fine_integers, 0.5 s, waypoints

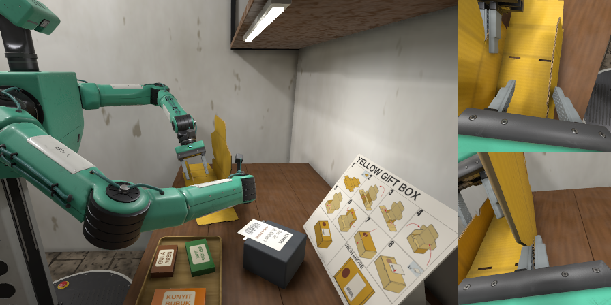R 663 -103 877, 0 94 -34, 100 1 3, 2. L 561 -30 894, 17 -48 -86, -98 0 -20, 65. Base. Camera 454 -936 1277, 24 92 -31, 97 -25 0
66300,-10313,87718,-14397,-14934,-10441,241,56097,-2969,89403,19486,-20607,7174,6498,0,0,0

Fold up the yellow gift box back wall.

66152,-10242,87449,-14413,-14950,-10346,0,60184,-2992,86827,19513,-20658,7342,6441,-6,-1,-2
